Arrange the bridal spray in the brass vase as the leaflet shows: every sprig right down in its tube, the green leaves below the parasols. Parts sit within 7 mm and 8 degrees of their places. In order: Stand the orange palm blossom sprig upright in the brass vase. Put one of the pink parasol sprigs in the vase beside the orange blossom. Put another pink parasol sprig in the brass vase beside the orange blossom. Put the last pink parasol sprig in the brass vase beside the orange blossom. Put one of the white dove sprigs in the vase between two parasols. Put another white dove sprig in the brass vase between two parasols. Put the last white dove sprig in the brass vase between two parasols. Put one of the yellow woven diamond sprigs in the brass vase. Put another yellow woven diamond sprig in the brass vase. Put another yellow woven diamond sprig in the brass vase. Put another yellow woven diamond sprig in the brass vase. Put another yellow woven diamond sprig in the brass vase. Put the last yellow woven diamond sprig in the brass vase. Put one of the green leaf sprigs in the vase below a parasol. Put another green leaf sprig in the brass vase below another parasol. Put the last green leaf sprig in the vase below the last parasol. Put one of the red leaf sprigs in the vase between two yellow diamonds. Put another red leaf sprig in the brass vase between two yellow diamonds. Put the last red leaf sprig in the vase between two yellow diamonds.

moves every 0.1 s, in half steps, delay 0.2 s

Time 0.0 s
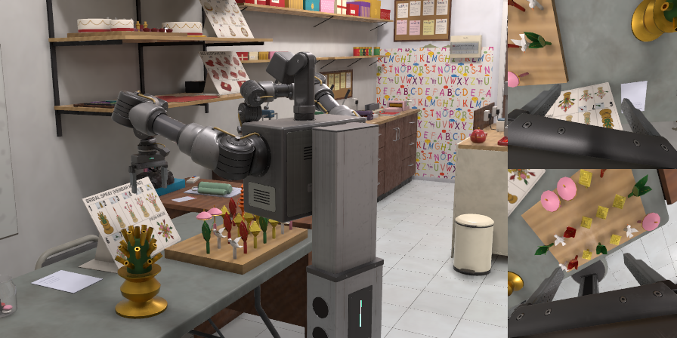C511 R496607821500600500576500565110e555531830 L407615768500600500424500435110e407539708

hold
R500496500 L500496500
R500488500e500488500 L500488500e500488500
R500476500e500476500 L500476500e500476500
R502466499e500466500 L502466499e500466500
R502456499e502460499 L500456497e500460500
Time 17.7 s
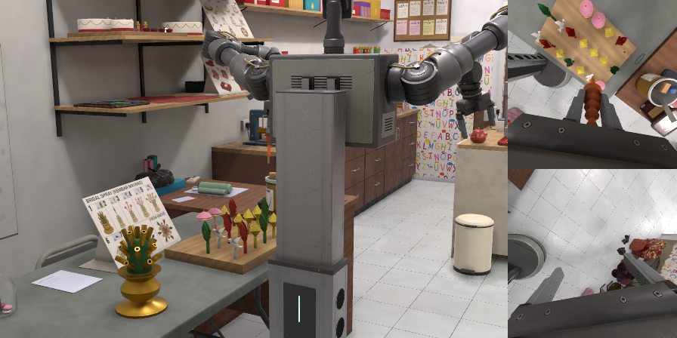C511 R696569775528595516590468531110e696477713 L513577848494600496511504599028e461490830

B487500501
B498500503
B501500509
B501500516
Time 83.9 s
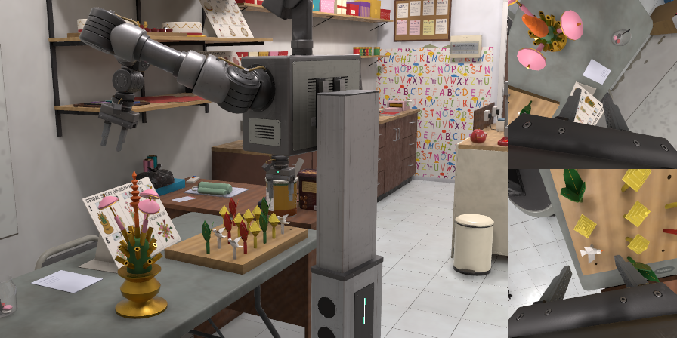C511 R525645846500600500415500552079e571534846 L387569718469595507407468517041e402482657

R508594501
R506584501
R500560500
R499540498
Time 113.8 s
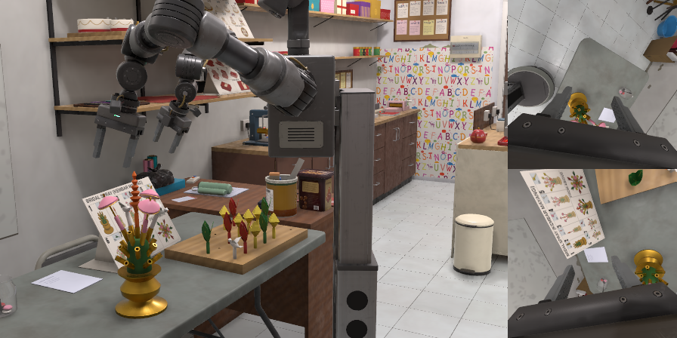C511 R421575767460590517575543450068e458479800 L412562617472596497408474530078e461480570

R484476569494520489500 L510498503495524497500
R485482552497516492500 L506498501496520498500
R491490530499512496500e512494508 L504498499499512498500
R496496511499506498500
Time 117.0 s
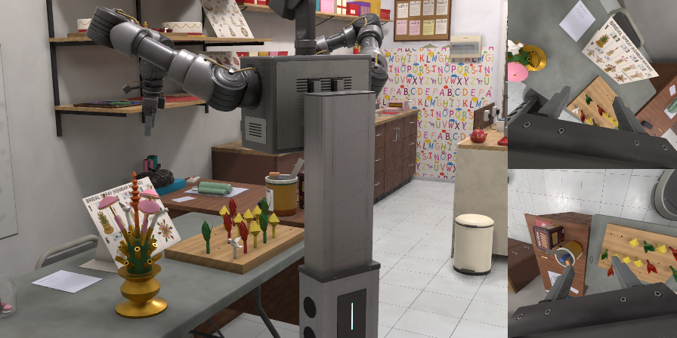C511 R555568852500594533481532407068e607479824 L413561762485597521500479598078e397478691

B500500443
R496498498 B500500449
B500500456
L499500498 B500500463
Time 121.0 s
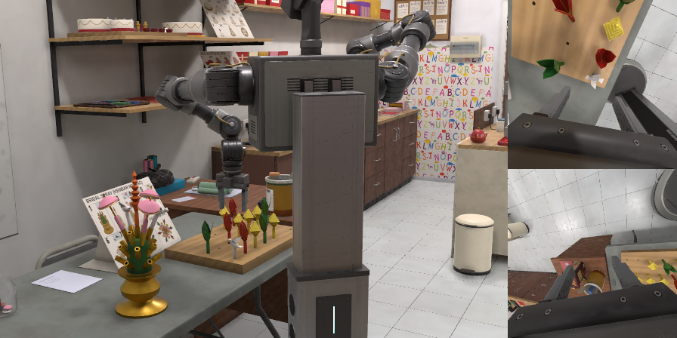C511 R603568841510594531454532417068e646478796 L480637774499600501589501455078e430531777

L503524495
hold
L500500500
hold
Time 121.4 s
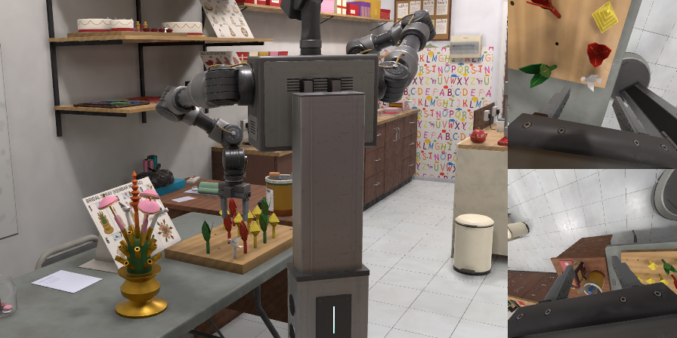C511 R603568841510594531454532417068e646478796 L481644772500600500584500446078e430540776

hold
L498526501
L497558500501500502500
L496586498
L497596500
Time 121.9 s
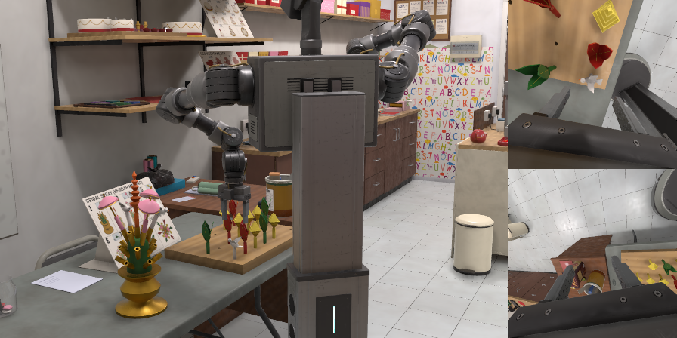C511 R603568841510594531454532417068e646478796 L481647772500600500584500446078e430542776

L498582501e502574470
L500562500e499558473
L499542498
L499530498
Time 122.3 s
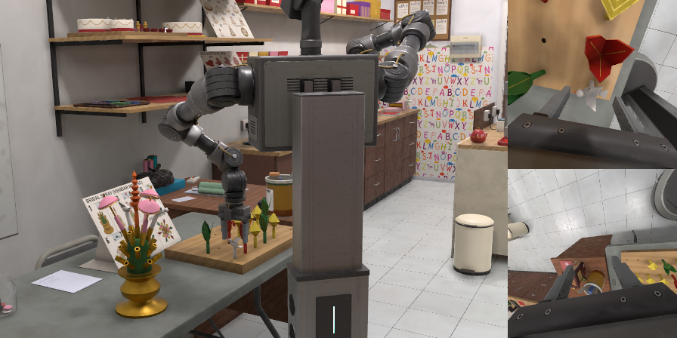C511 R603568841510594531454532417068e646478796 L481665772499600500584500446078e432556771

L500516500
hold
hold
L500500500500500500460
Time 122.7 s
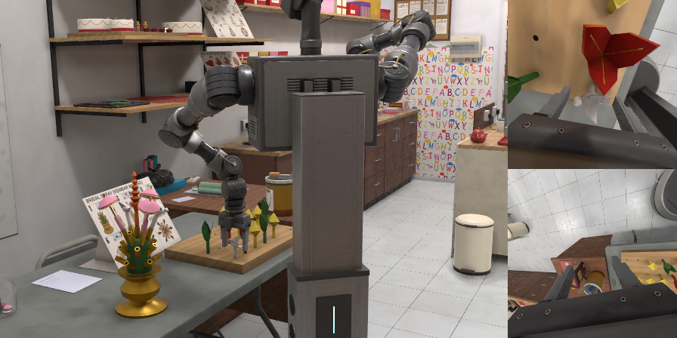C511 R603568841510594531454532417068e646478796 L481671772499600500584501446078e433562769

L500500500500500500460
L500500500500500500460
L500500500500500500460
L500500500500500500490
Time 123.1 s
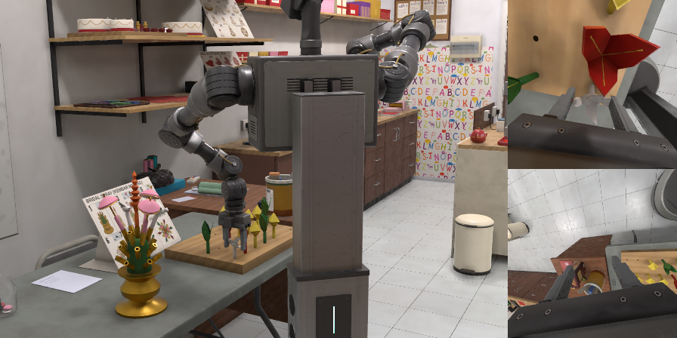C511 R603568841510594531454532417068e646478796 L481671772499600500584501446058e433562769

L500500500500500500490
L499500498500500500490
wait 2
L500500500
hold
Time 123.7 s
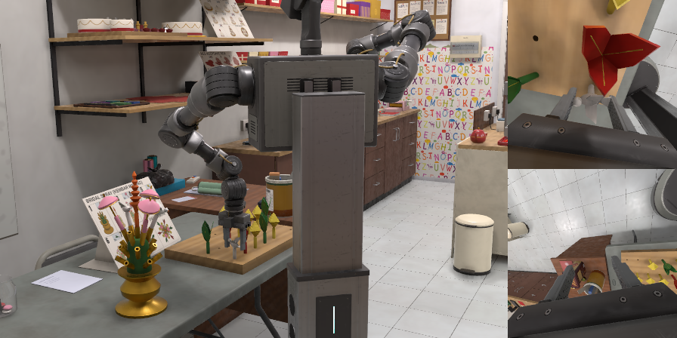C511 R603568841510594531454532417068e646478796 L481671772500600500584500446057e432562769

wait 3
L500484500
L500464500
L500440500
L497422500500498500500
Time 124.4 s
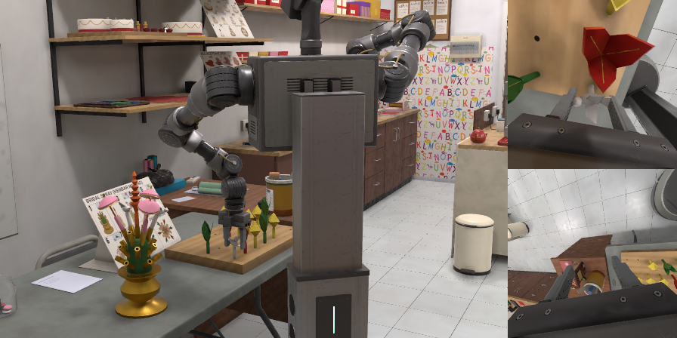C511 R603568841510594531454532417068e646478796 L481669772500600500584500446057e432561769

L488404502502494499500
L478396502501488494500
L467396503501482492500e441416483
L457398504503480490500
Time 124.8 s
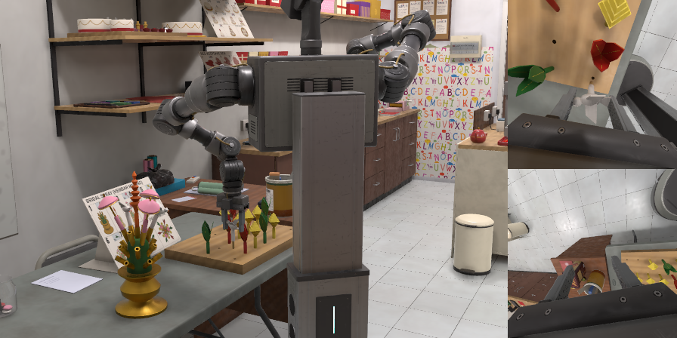C511 R603568841510594531454532417068e646478796 L479651773501600501586500449057e427551771

L449398507504478489500
L446404510503476488500
L443406512503476488500
L440406515502476486500
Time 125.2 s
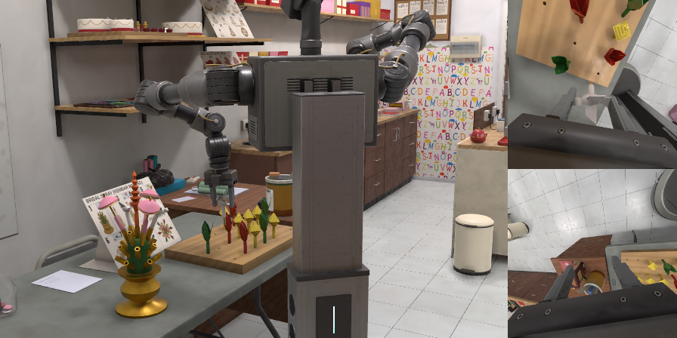C511 R603568841510594531454532417068e646478796 L470630774508600505592494462057e413534764

L438408516502474486500
L437410517502474486500e445440408
L437412520500474487500
L435412524499472486500
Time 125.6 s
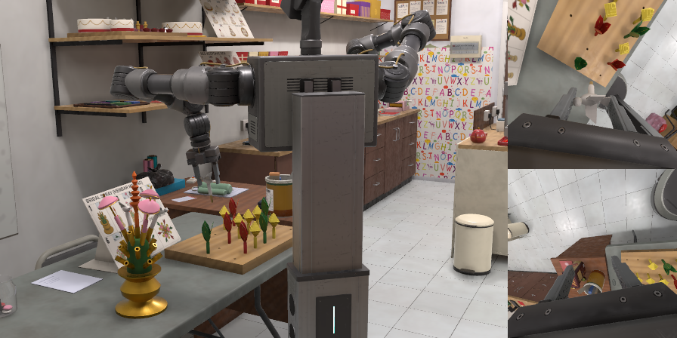C511 R603568841510594531454532417068e646478796 L457610777517598509597485480057e397520746

L437416527498472484500
L438416531499474483500
L441420532498474484500
L447426532496474485500
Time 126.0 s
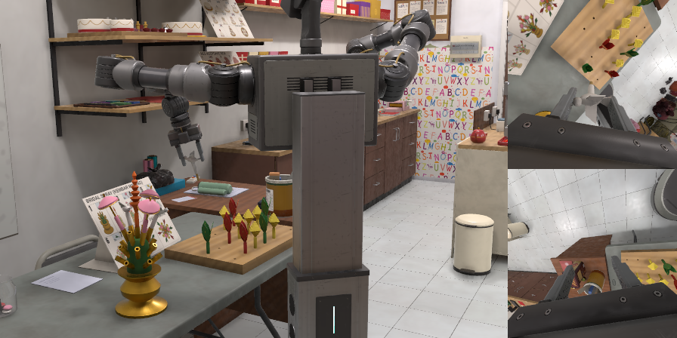C511 R603568841510594531454532417068e646478796 L444591782526596512597474499057e389511729

L458440531496478488500
L470456524498484491500
L484476515499492496500
L494492505
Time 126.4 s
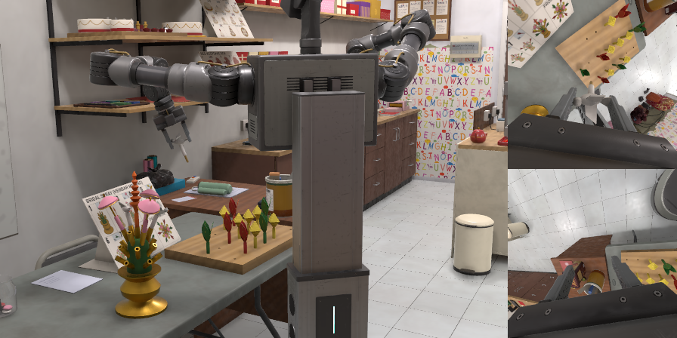C511 R602568841510594531454532417068e646478796 L433577789533593515592464516057e387508721

hold
hold
B500500502
B500500509
B500500520
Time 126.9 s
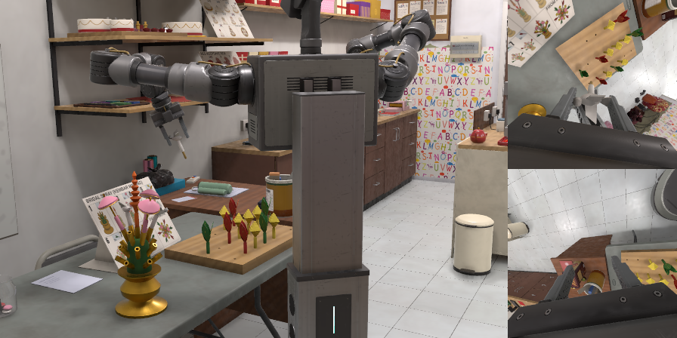C511 R603568841510594531454532417068e646478796 L432575790534593516591463518057e387507721

R497500500 L499500498 B500500531
R494498499 B500500541
L495500497 B500500550
R496498498 B500500559
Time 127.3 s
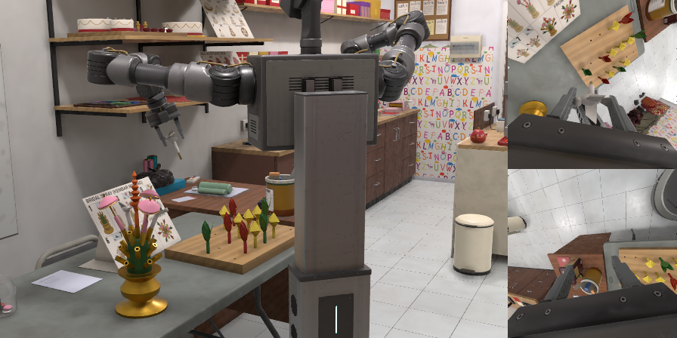C511 R595568844508594532458532415068e640478802 L427575784533593517590463523057e386507712

B500500565
L500500497 B500500570
B500500573
R500500500 L500500497500498500500 B500500577
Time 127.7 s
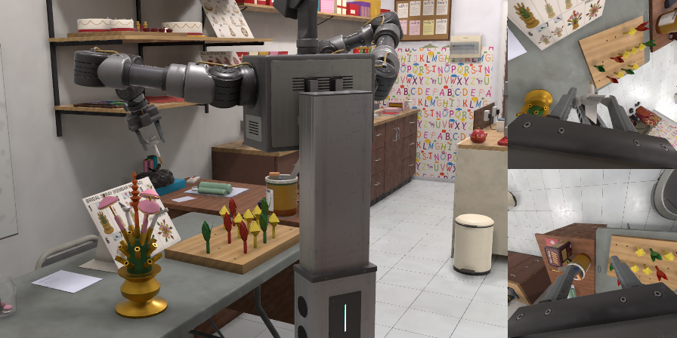C511 R567568850503594533474532409068e619478817 L412575761530593523585463539057e385507684

B500500579
B500500578
B500500575
L503498500 B500500573
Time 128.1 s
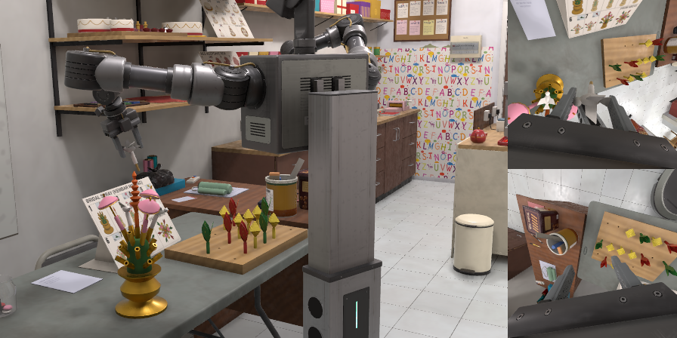C511 R529568851495594532495532405068e588478830 L400575728523593530573463558057e391507647

B500500567
R503500500 B500500562
B500500553
B500500546
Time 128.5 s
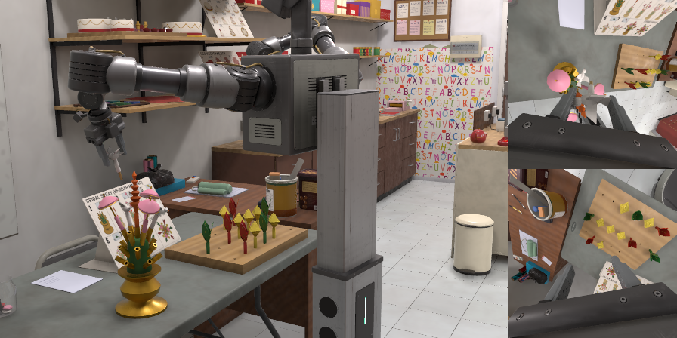C511 R494568843488594530517532407068e556478837 L395575695516593534558463573057e405507613

L500500503 B500500536
R504500502 L501498504500502500500 B500500527
B500500516
R504500505 L501498504
